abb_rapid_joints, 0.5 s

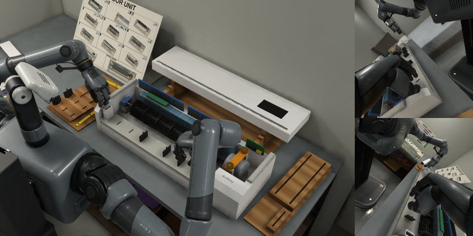R joints -24 70 59 130 135 -102 -46, 309 -342 226, 2 7 -100, 11 99 8, 15, tips 16 31 123, 25 63 125, 6 62 124, -13 40 67. L joints 46 76 -28 124 125 -75 -46, 435 127 168, -2 -11 -99, 20 97 -11, 20, tips 17 -29 123, 25 -65 124, 6 -65 124, -13 -40 66. Torso joints 553. Base. Camera -378 -718 1165, 62 37 -69, 51 -86 0
T_ROB_R: MoveAbsJ [-23.5,69.6,58.7,130.0,134.9,-101.7,-45.6], vmax, fine, tool0;
T_ROB_R: g_MoveTo 14.6;
T_ROB_R: Set_thumb [16.3,31.3,123.3];
T_ROB_R: Set_index [24.9,62.5,125.0];
T_ROB_R: Set_middle [5.6,62.2,124.3];
T_ROB_R: Set_ring [-13.1,40.1,66.5];
T_ROB_L: MoveAbsJ [46.1,75.7,-28.0,123.9,124.9,-75.2,-45.5], vmax, fine, tool0;
T_ROB_L: g_MoveTo 20.0;
T_ROB_L: Set_thumb [17.1,-28.6,123.4];
T_ROB_L: Set_index [25.2,-65.1,124.3];
T_ROB_L: Set_middle [5.6,-65.1,124.2];
T_ROB_L: Set_ring [-13.1,-40.4,66.5];
Set_torso [553.0];
Set_base [0.0,0.0,0.0];

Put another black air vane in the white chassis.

T_ROB_R: MoveAbsJ [-23.7,69.5,58.5,130.2,134.6,-101.6,-45.7], vmax, fine, tool0;
T_ROB_R: g_MoveTo 15.3;
T_ROB_R: Set_thumb [16.3,30.5,123.7];
T_ROB_R: Set_index [24.5,62.8,124.8];
T_ROB_R: Set_middle [5.6,62.8,124.3];
T_ROB_R: Set_ring [-13.1,40.0,66.6];
T_ROB_L: MoveAbsJ [32.1,88.9,-18.6,113.4,137.5,-83.0,-68.3], vmax, fine, tool0;
T_ROB_L: Set_thumb [17.2,-28.6,123.4];
T_ROB_L: Set_index [25.1,-65.0,124.3];
T_ROB_L: Set_ring [-13.2,-40.5,66.5];
Set_torso [554.7];
